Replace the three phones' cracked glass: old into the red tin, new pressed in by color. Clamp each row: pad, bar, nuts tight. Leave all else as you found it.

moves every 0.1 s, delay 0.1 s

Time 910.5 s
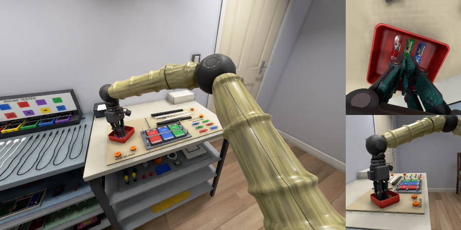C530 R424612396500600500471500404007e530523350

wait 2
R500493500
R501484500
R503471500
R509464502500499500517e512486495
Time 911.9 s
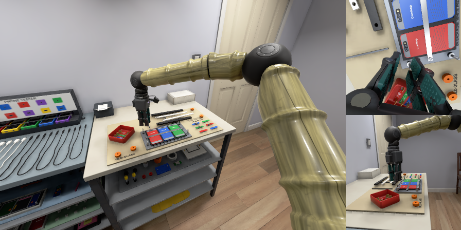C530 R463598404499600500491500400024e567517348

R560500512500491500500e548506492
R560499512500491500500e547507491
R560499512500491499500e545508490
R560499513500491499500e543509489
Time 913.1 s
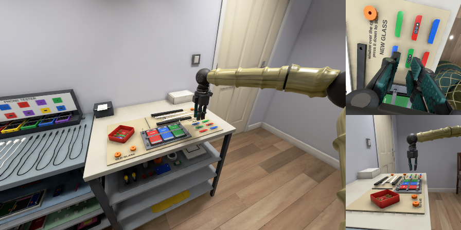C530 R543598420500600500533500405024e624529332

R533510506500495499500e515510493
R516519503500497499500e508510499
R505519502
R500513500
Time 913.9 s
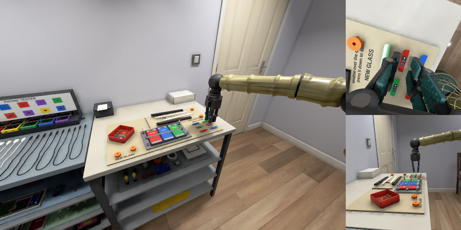C530 R559606423500600500540500408024e632535329

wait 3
R500507500
R500514500
R501516500
R501513500
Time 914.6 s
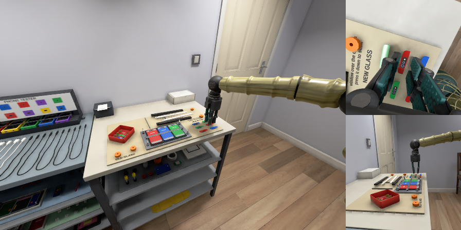C530 R559609423500600500540500408024e632536329

R500507500
hold
hold
R500500499500500500488
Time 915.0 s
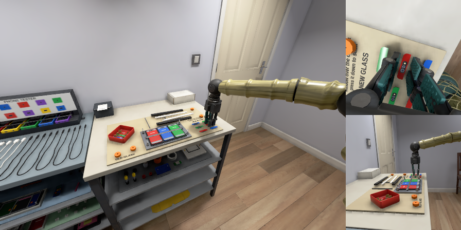C530 R559613423500600500540500408024e632537330

hold
hold
R499499500
R499499500
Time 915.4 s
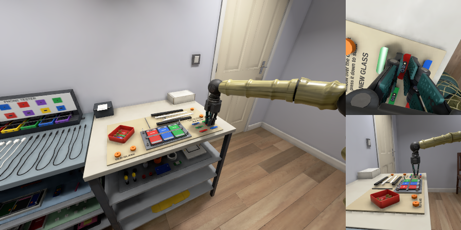C530 R559613423500600500540500408013e632537330

hold
hold
R499493500
R496486499e499497499
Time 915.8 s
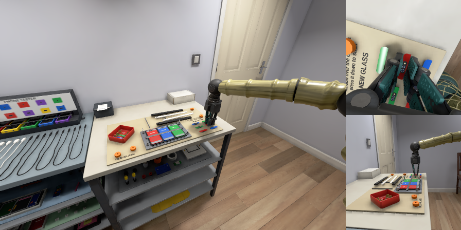C530 R559613423500600500540500408013e632537330

R482481496e493493502
R467481492e486489506
R452485489e478487511
R444492487e472487514
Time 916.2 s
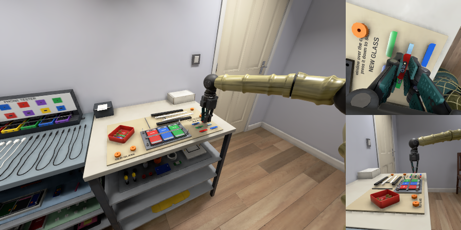C530 R549605421500600500540500408013e629534331

R440497487e468489516
R440499487e467491517
R440500486e466491516
R441500486e464492516
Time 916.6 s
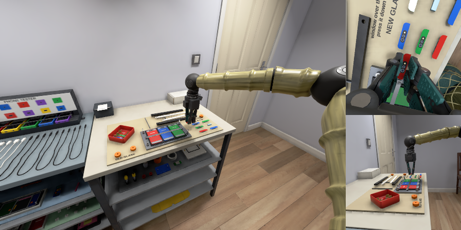C530 R523604415500600500540500408013e615529338

R441500486e462493515
R441500486e460493514
R440500486e458494514
R441500487e458496513
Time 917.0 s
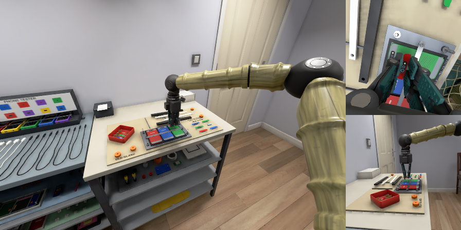C530 R497604409500600500540500408013e598525344

R446501488e460497511
R453502489e464498509
R461503490e470500507
R470505493e477501505
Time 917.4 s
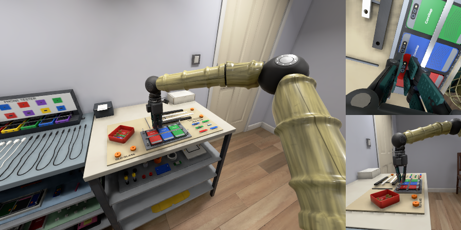C530 R475605404500600500540500408013e580524349

R482506496e486502504
R492506498e494503503
R498504499
hold
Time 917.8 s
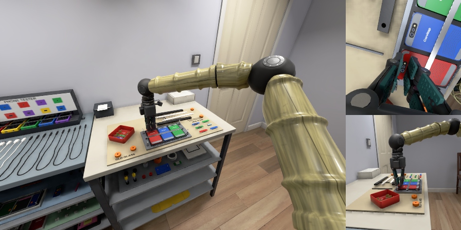C530 R468607403500600500540500408013e573524351

hold
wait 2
R500504500
R500508500
hold
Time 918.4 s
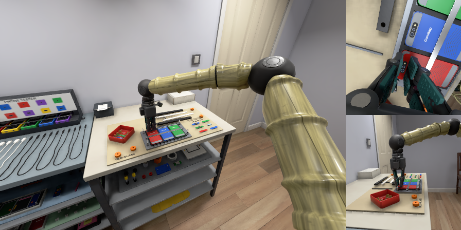C530 R468608403500600500540500408013e573525351

R500502500500500500516
hold
hold
hold
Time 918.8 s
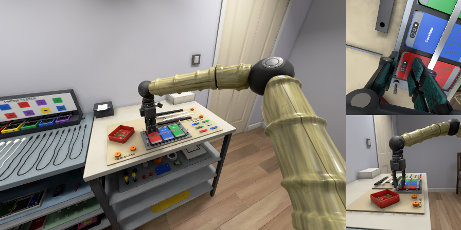C530 R468609403500600500540500408029e573525352

hold
R499501502496500498500
R498502504491500496500
R497503505489500495500
R497503505490500496500
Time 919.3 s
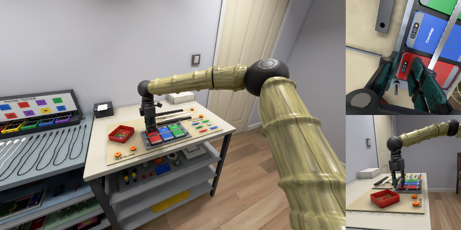C530 R467610404503600493540493409030e569527353

R498502504494500497500
R498501504
R498501504e499505502
R498501505501500501500
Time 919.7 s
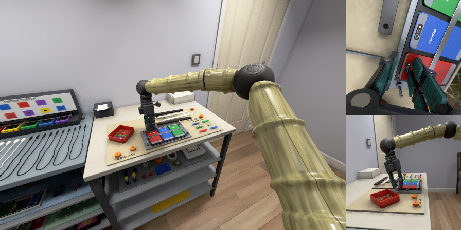C530 R467610406508598483539482410030e563530355

R498498504503500502500
R499496501506500502500
R500496499505500502500
hold
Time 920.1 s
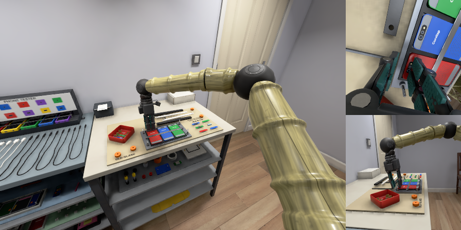C530 R466610407506599487540486409030e565530355

hold
hold
R500499500
hold
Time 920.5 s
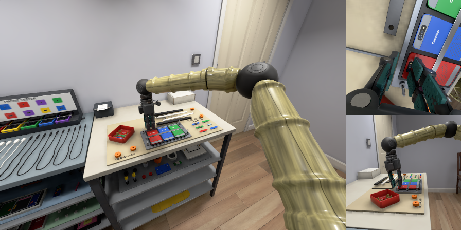C530 R466609407505599489540488409029e565529355

hold
R501499500
hold
hold
hold
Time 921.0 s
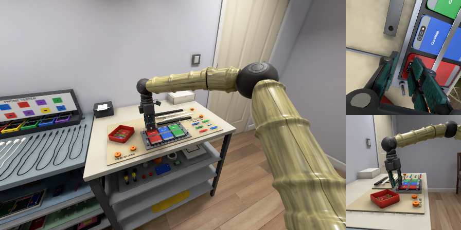C530 R466609407505599489540488409029e566529355

R498499502505500502500
R497499504509500504500
R499499503508500504500
R500500501505500502500
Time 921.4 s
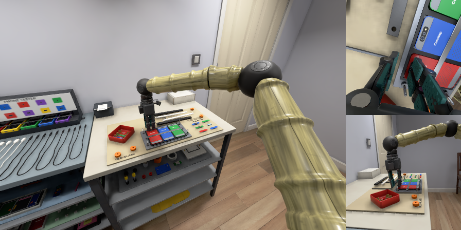C530 R466609408502600496540495409029e567527354

R499501500
R499501499
R500502500
hold
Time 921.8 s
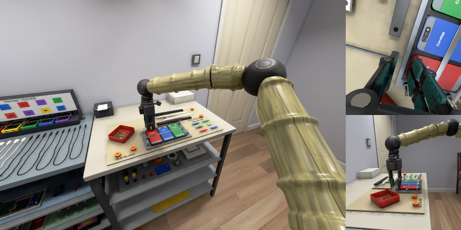C530 R466609408500600500540500408029e569526353

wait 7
R499501499
hold
hold
hold
hold
R500502500
hold
R500503500
R500504500
R500505500
R500506500
R500508500
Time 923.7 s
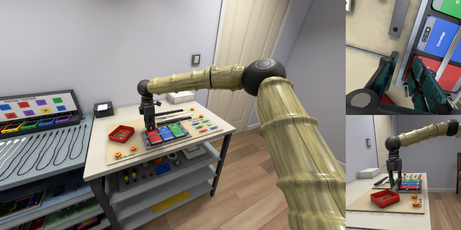C530 R466609408500600500540500408029e569526353

hold
hold
hold
R500503500e503503501
